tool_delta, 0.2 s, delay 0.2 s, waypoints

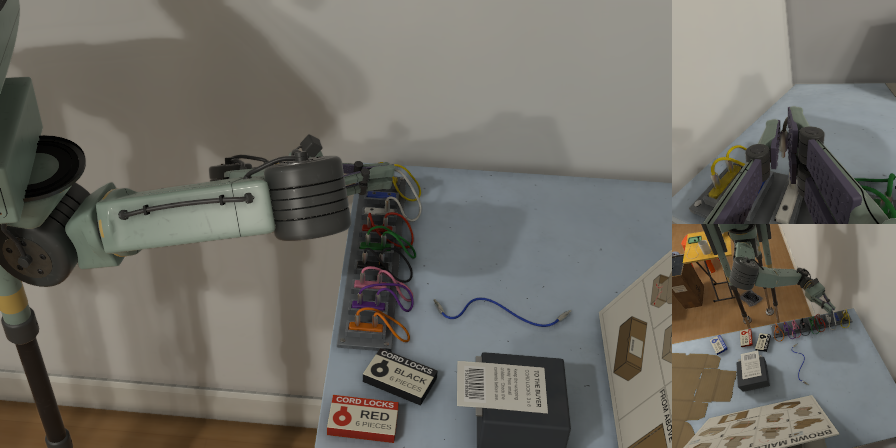R 75 913 1224, 96 9 27, 26 11 -96, 7. Base. Camera 1015, 0 64 77, 100 0 0

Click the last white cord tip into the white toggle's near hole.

R464498480501510487493 B500500500
